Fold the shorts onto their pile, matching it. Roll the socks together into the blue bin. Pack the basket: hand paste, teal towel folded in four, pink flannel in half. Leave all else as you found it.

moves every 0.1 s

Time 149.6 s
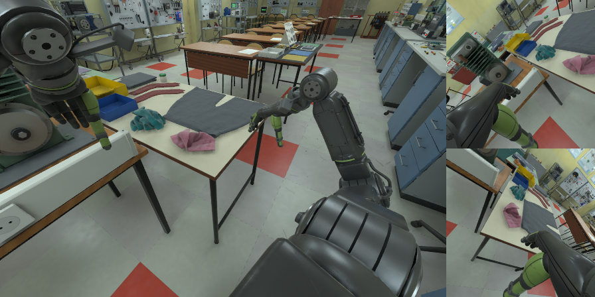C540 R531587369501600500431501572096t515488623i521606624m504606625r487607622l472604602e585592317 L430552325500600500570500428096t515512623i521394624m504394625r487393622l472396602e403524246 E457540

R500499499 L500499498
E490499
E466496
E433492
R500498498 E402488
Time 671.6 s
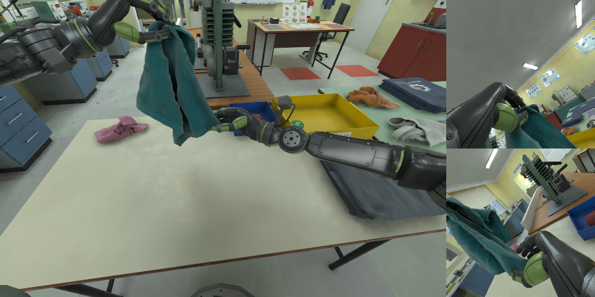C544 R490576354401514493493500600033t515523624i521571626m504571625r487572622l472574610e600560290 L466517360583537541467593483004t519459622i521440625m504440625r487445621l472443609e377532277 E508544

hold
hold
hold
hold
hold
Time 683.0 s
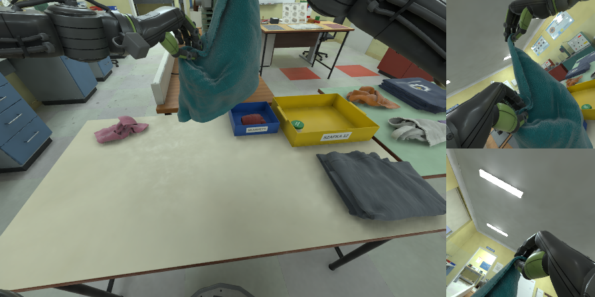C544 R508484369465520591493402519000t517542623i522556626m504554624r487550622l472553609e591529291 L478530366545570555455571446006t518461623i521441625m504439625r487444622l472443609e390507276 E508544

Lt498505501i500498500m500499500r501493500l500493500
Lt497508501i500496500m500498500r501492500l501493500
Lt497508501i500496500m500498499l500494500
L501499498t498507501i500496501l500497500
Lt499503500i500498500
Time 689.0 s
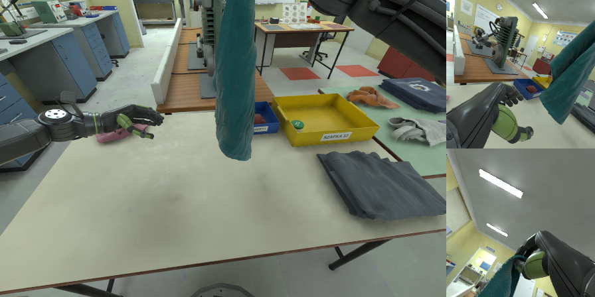C544 R509484369465520591493402519000t517542623i522556626m504554624r487550622l472553609e591529291 L443580358588546493485514402059t515490625i521416626m504416626r488416622l472413609e370551269 E508544

hold
hold
hold
hold
hold
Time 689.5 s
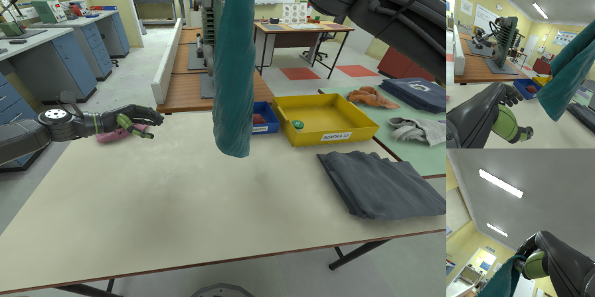C544 R509484369465520591493402519000t517542623i522556626m504554624r487550622l472553609e591529291 L443580358588547493485514402059t515490625i521416626m504416626r488416622l472413609e370551269 E508544

hold
hold
hold
hold
hold
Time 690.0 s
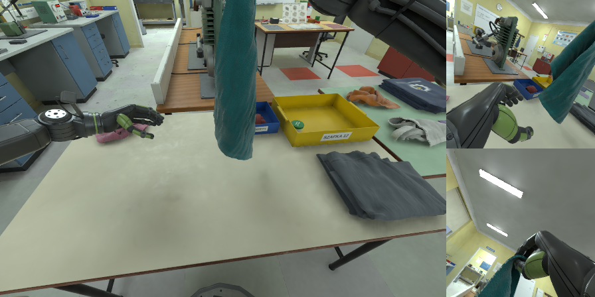C544 R509484369465520591493402519000t517542623i522556626m504554624r487550622l472553609e591529291 L443580358588547493485514402059t515490625i521416626m504416626r488416622l472413609e370551269 E508544

hold
hold
hold
hold
hold
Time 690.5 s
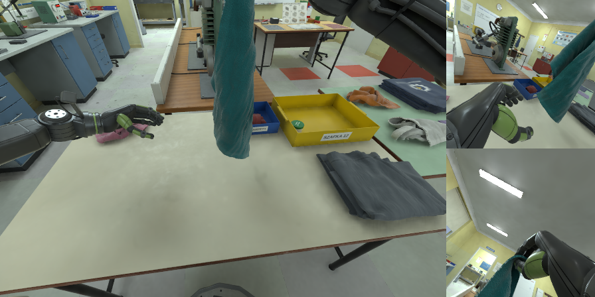C544 R509484369465520591493402519000t517542623i522556626m504554624r487550622l472553609e591529291 L443580358588547493485514402059t515490625i521416626m504416626r488416622l472413609e370551269 E508544

hold
hold
hold
hold
hold
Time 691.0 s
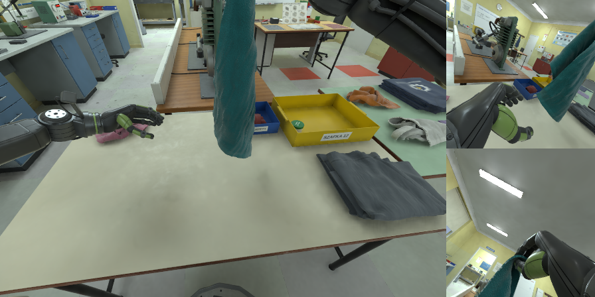C544 R509484369465520591493402519000t517542623i522556626m504554624r487550622l472553609e591529291 L443580358588547493485514402059t515490625i521416626m504416626r488416622l472413609e370551269 E508544

hold
hold
hold
hold
hold
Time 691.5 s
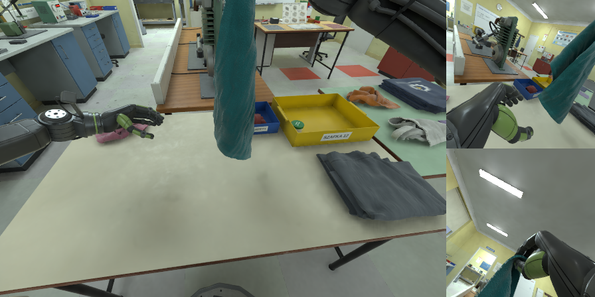C544 R509484369465520591493402519000t517542623i522556626m504554624r487550622l472553609e591529291 L443580358588547493485514402059t515490625i521416626m504416626r488416622l472413609e370551269 E508544

hold
hold
hold
hold
hold
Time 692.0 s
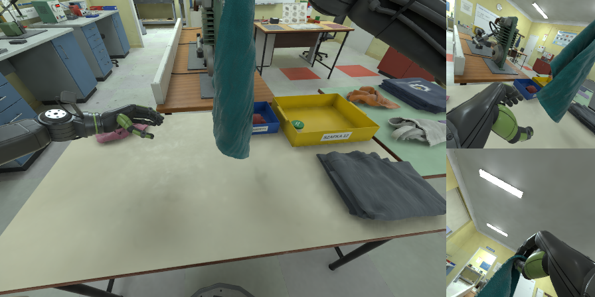C544 R509484369465520591493402519000t517542623i522556626m504554624r487550622l472553609e591529291 L443580358588547493485514402059t515490625i521416626m504416626r488416622l472413609e370551269 E508544

hold
hold
hold
hold
hold
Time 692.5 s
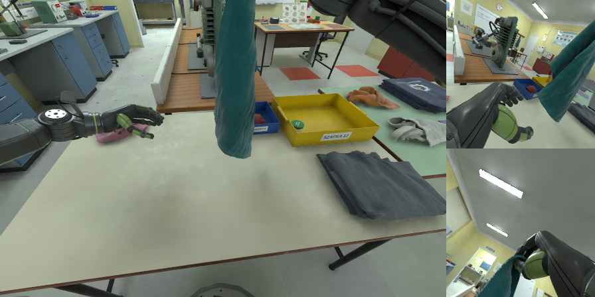C544 R509484369465520591493402519000t517542623i522556626m504554624r487550622l472553609e591529291 L443580358588547493485514402059t515490625i521416626m504416626r488416622l472413609e370551269 E508544

hold
hold
hold
hold
hold
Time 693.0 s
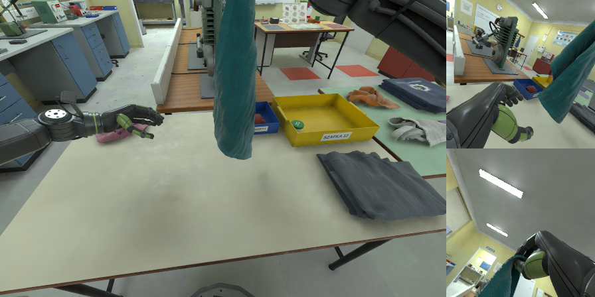C544 R509484369465520591493402519000t517542623i522556626m504554624r487550622l472553609e591529291 L443580358588547493485514402059t515490625i521416626m504416626r488416622l472413609e370551269 E508544

hold
hold
hold
hold
hold
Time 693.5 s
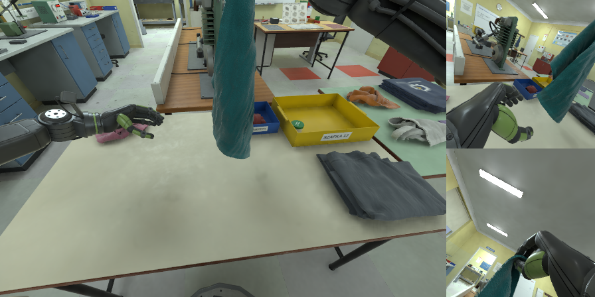C544 R509484369465520591493402519000t517542623i522556626m504554624r487550622l472553609e591529291 L443580358588547493485514402059t515490625i521416626m504416626r488416622l472413609e370551269 E508544

hold
hold
hold
hold
hold
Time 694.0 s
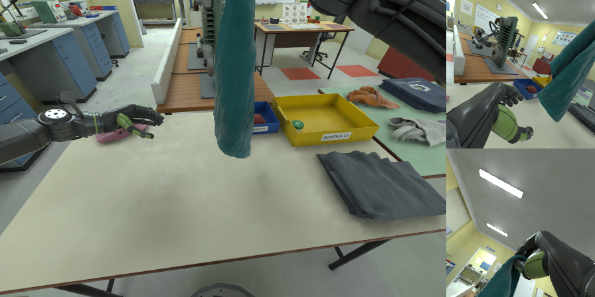C544 R509484369465520591493402519000t517542623i522556626m504554624r487550622l472553609e591529291 L443580358588547493485514402059t515490625i521416626m504416626r488416622l472413609e370551269 E508544

hold
hold
hold
hold
hold
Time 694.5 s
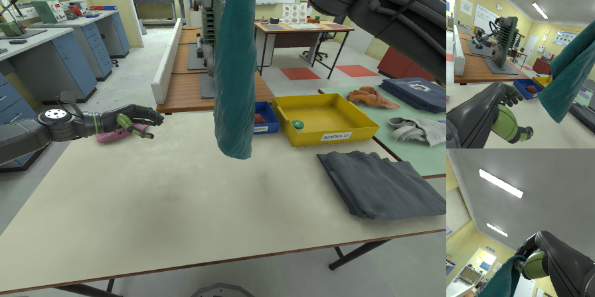C544 R509484369465520591493402519000t517542623i522556626m504554624r487550622l472553609e591529291 L443580358588547493485514402059t515490625i521416626m504416626r488416622l472413609e370551269 E508544

hold
hold
hold
hold
hold
hold
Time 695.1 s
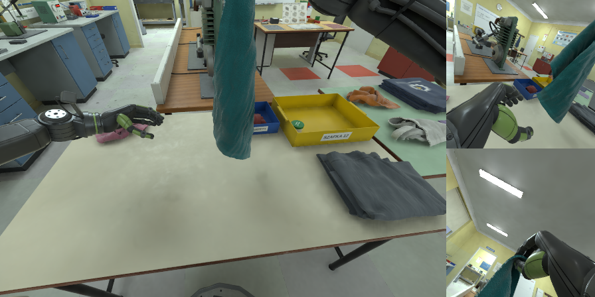C544 R509484369465520591493402519000t517542623i522556626m504554624r487550622l472553609e591529291 L443580358588547493485514402059t515490625i521416626m504416626r488416622l472413609e370551269 E508544

hold
hold
hold
hold
hold
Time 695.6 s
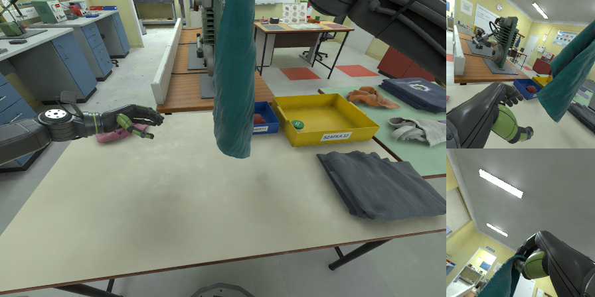C544 R509484369465520591493402519000t517542623i522556626m504554624r487550622l472553609e591529291 L443580358588547493485514402059t515490625i521416626m504416626r488416622l472413609e370551269 E508544

hold
hold
hold
hold
hold
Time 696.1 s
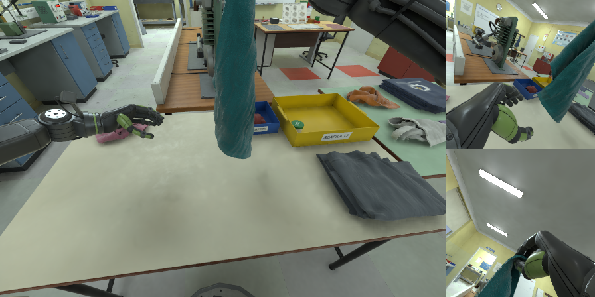C544 R509484369465520591493402519000t517542623i522556626m504554624r487550622l472553609e591529291 L443580358588547493485514402059t515490625i521416626m504416626r488416622l472413609e370551269 E508544

hold
hold
hold
hold
hold
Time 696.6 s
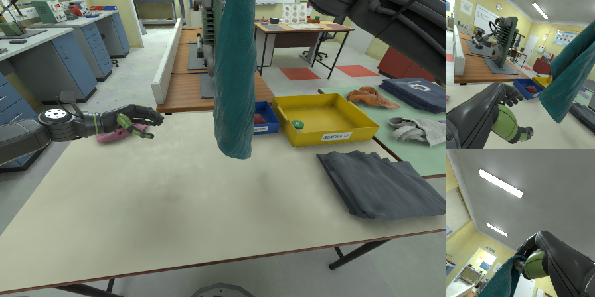C544 R509484369465520591493402519000t517542623i522556626m504554624r487550622l472553609e591529291 L443580358588547493485514402059t515490625i521416626m504416626r488416622l472413609e370551269 E508544

hold
hold
hold
hold
hold
hold
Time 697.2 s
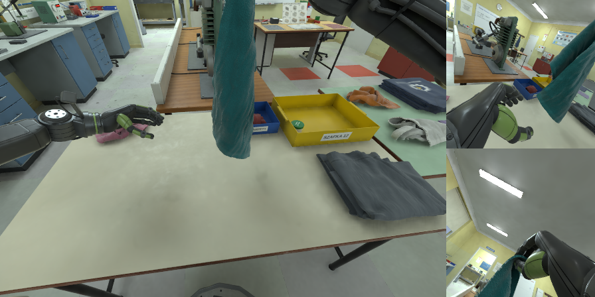C544 R509484369465520591493402519000t517542623i522556626m504554624r487550622l472553609e591529291 L443580358588547493485514402059t515490625i521416626m504416626r488416622l472413609e370551269 E508544

R501499498500496500500 L501500498499500499500t500496500i500501500m500501500r500502500l500502500
R501499497500493500500 L502501498499501498500t500490499i500504499m500503499
R502498497500491500500 L503502499499501498500t500496500i500501500m500501500l500502500
R502498496500490500500 L503501499499501499500t500501500i500501500m500501500
R501498496500490500500 L502501499499501499500
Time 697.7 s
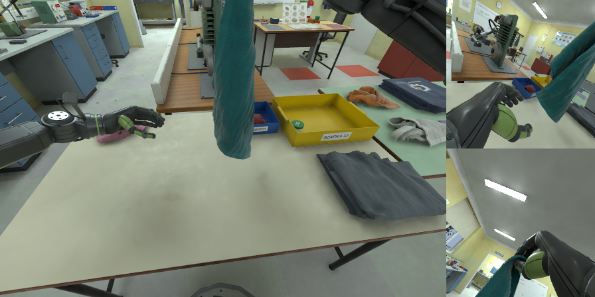C544 R508484368452521585490402518000t517542623i522556626m504554623r487550622l472552609e594531290 L444581358589544490483512402053t515486624i521418626m504418625r488417622l472416609e370553269 E508544

R501498496500489501500 L502502498499501498500
R501498497500489501500 L503502498499501498500
R501499497500489500500 L503502498499501498500t500501500
R501499497501488500500 L503501499498501497500
R501498496501487500500 L503502499
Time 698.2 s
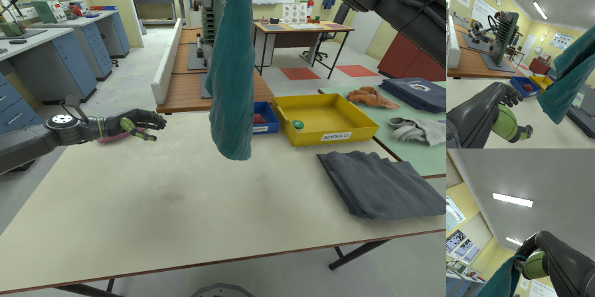C544 R507484367435520573487402515000t517542623i522556626m504554623r487550622l472553609e597532289 L445583357591540487482510402055t515488624i521418626m504418625r488417622l472416609e370557270 E508544

R502498497500488500500 L504502498499501498500
R501498496500488500500 L503502498499501497500r500503500l500502500
R500499496500487500500 L503502498498501497500t500494500i500503500m500502500
R500499497500487500500 L503502499498501498500t500498500m500503500l500502500
R501499497500488500500 L503501499499501498500t500493500i500504500
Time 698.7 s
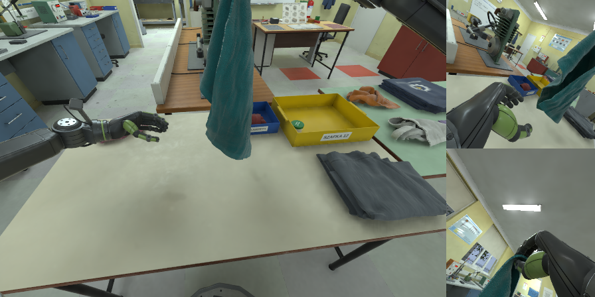C544 R506484365420521556483402512000t517542623i522556626m504554623r487550622l472553609e597530288 L446585357592535485481508402050t515485624i521420626m504420625r488420622l472418609e371560271 E508544

R501498497500488500500 L503502498499500498500t500501500i500501500
R501498497500487500500 L503502498498500498500
R500499497500488500500 L504501498498501498500i500499500
R500499498500488500500 L504502498499501498500
R500499498500488500500 L503501498499500498500
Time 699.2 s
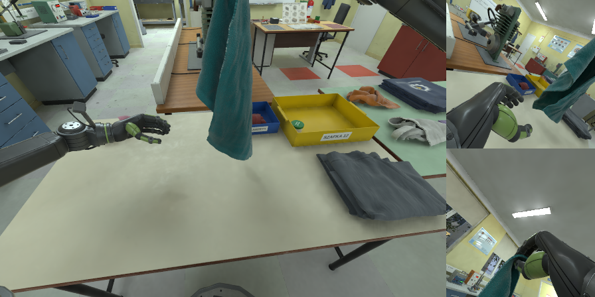C544 R506484364409521536480402508000t517542623i522556626m504554623r487550622l472553609e593527289 L448586357594531483480506402050t515486624i521421626m504421625r488420622l472418609e371563271 E508544

R501498497500488501500 L502501499499500498500
R500499497501488501500 L503501498499500498500
R500499498501489500500 L503502498498501498500
R500499498500490500500 L503501499498501498500
R500499497500490500500 L503501499499500498500
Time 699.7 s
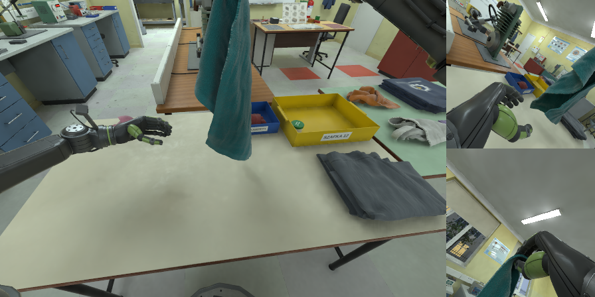C544 R505484363404521516480402504000t517542623i522556626m504554623r487550622l472552609e585526294 L449587356595527481479504402050t515486624i521421626m504421625r488420622l472418609e372566272 E508544

R500499497500490500500 L503501498499500498500
R500498498500491500500 L503501498
R500499498500492500500 L502500498499500499500
R501499498500495500500
hold
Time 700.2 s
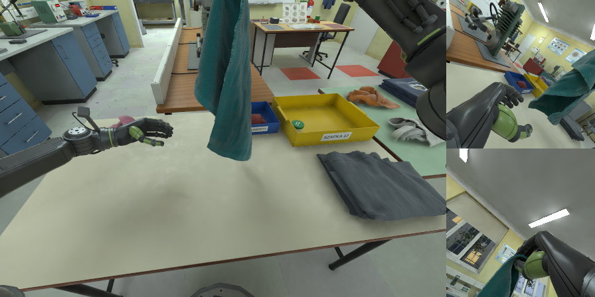C544 R505484362402521503479402501000t517542623i522556626m504554623r487550622l472553609e576526297 L450588356595524481479503402050t515486624i521421626m504421625r488420622l472418609e372567272 E508544

hold
L501499499
hold
hold
R501499498
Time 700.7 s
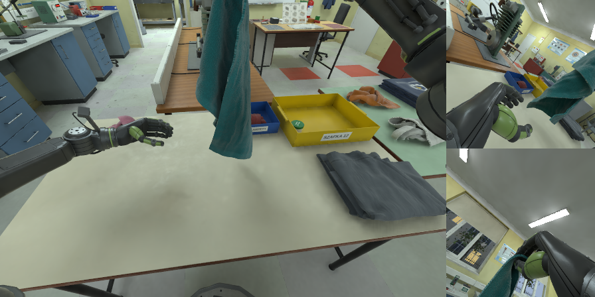C544 R505483362402521503479402501000t517542623i522556626m504554623r487550622l472553609e575526297 L450588356595524481479503402050t515486624i521421626m504421625r488420622l472418609e372568272 E508544

R501499497
hold
hold
hold
hold
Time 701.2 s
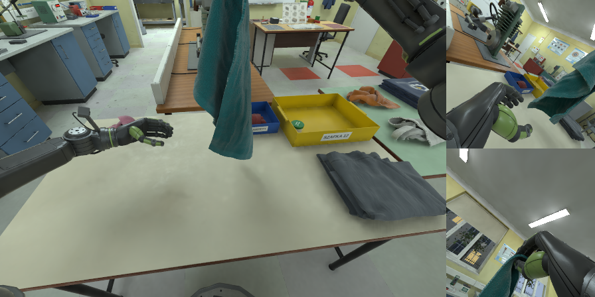C544 R505483362402521503479402501000t517542623i522556626m504554623r487550622l472553609e576526297 L450588356595524481479503402050t515486624i521421626m504421625r488420622l472418609e372568272 E508544

hold
hold
hold
hold
hold
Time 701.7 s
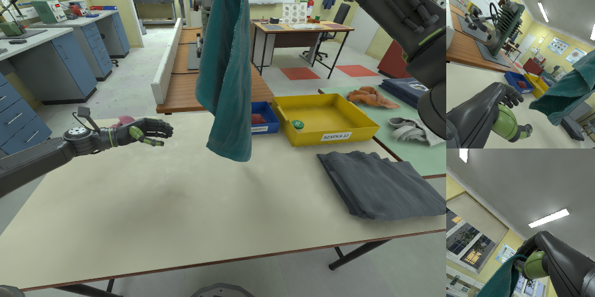C544 R505484362402521503479402501000t517542623i522556626m504554623r487550622l472553609e576526297 L450588356595524481479503402050t515486624i521421626m504421625r488420622l472418609e372568272 E508544

hold
hold
hold
hold
hold
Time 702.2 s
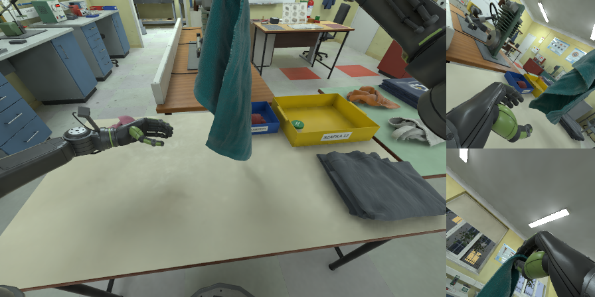C544 R505484362402521503479402501000t517542623i522556626m504554623r487550622l472552609e576526297 L450588356595524481479503402050t515486624i521421626m504421625r488420622l472418609e372568272 E508544

hold
hold
hold
hold
hold
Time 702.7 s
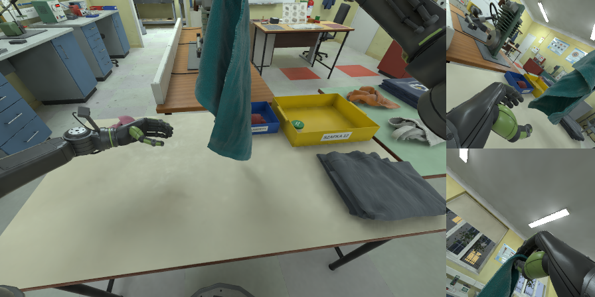C544 R505484362402521503479402501000t517542623i522556626m504554623r487550622l472553609e576526297 L450588356595524481479503402050t515486624i521421626m504421625r488420622l472418609e372568272 E508544

hold
hold
hold
hold
hold
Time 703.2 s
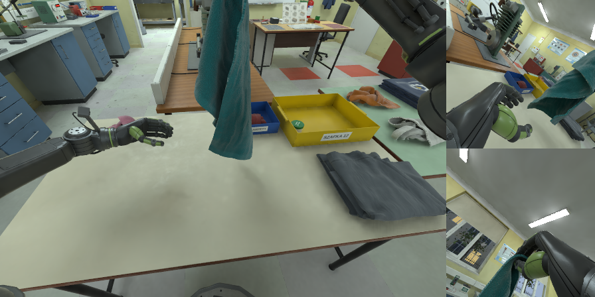C544 R505484362402521503479402501000t517542623i522556626m504554623r487550622l472553609e576526297 L450588356595524481479503402050t515486624i521421626m504421625r488420622l472418609e372568272 E508544

hold
hold
hold
hold
hold
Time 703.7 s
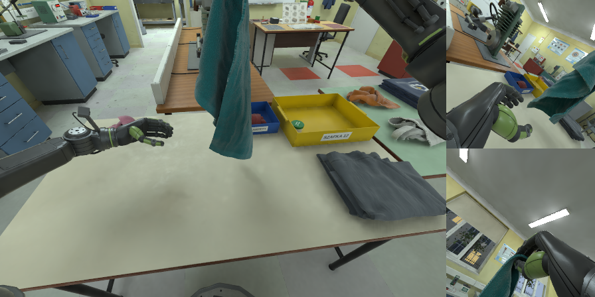C544 R505484362402521503479402501000t517542623i522556626m504554623r487550622l472553609e576526297 L450588356595524481479503402050t515486624i521421626m504421625r488420622l472418609e372568272 E508544

hold
hold
hold
hold
hold
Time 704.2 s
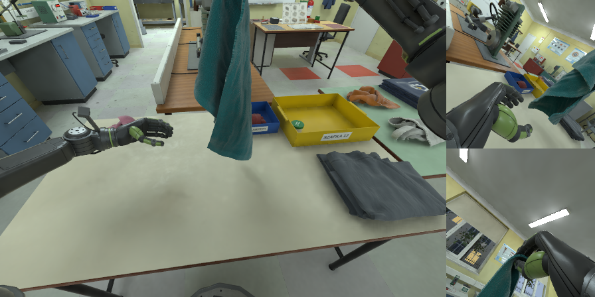C544 R505484362402521503479402501000t517542623i522556626m504554623r487550622l472553609e576526297 L450588356595524481479503402050t515486624i521421626m504421625r488420622l472418609e372568272 E508544

hold
hold
hold
hold
hold
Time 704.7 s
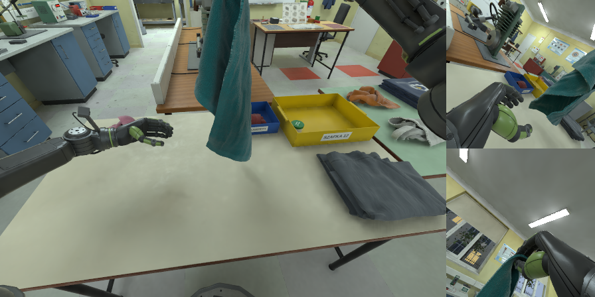C544 R505484362402521503479402501000t517542623i522556626m504554623r487550622l472552609e576526297 L450588356595524481479503402050t515486624i521421626m504421625r488420622l472418609e372568272 E508544

hold
hold
hold
hold
hold
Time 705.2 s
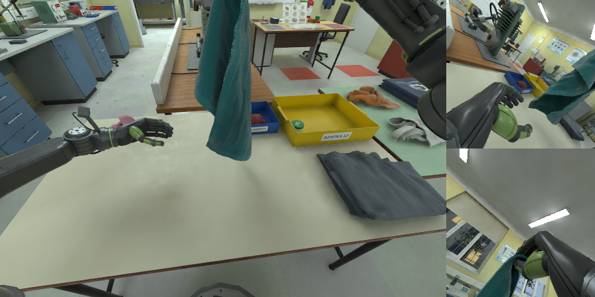C544 R505484362402521503479402501000t517542623i522556626m504554623r487550622l472553609e576526297 L450588356595524481479503402050t515486624i521421626m504421625r488420622l472418609e372568272 E508544

hold
hold
hold
hold
hold
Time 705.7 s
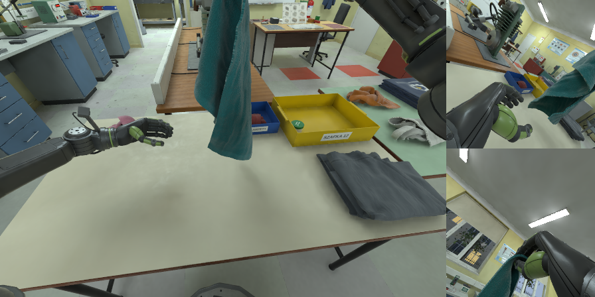C544 R505484362402521503479402501000t517542623i522556626m504554623r487550622l472553609e576526297 L450588356595524481479503402050t515486624i521421626m504421625r488420622l472418609e372568272 E508544

hold
hold
hold
hold
hold
L509498498500502499500t500499500r500502500l500502500e504511503
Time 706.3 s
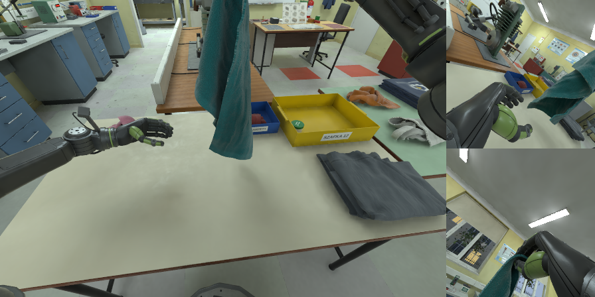C544 R505484362402521503479402501000t517542623i522556626m504554623r487550622l472553609e576526297 L450588356595524481479503402050t515486624i521421626m504421625r488420622l472418609e372568272 E508544

L518498496499503498500t500494500i500503500m500502500e506515506
L523500495498503498500t500499500i500501500m501500500e507514507
L524498495499503498500t501493499i500504499m500503499e507513507
L525498495499504498500t500501500i500501500m500501500e509514509
L525499494499504498500e509514509
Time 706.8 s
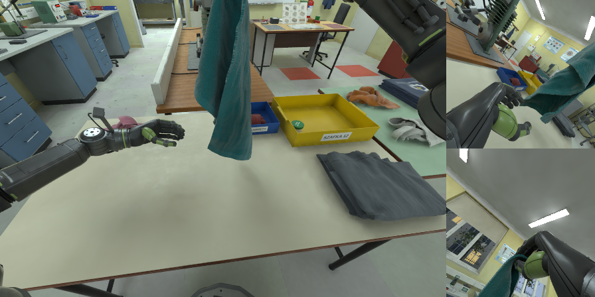C544 R505484362402521503479402501000t517542623i522556626m504554623r487550622l472553609e576526297 L461588354594520474473502404042t515481624i521424625m504423625r488422622l472420609e376575275 E508544

L526499493498504497500i500499500e510515509
L526499493498504497500t500496500i500505500m500505500r500505500l500504500e511516509
L526499493499504498500e511515508
L526499492499503499500m500505500r500505500l500504500e511514508
L526499491500502499500t500496500m500501500l500503500
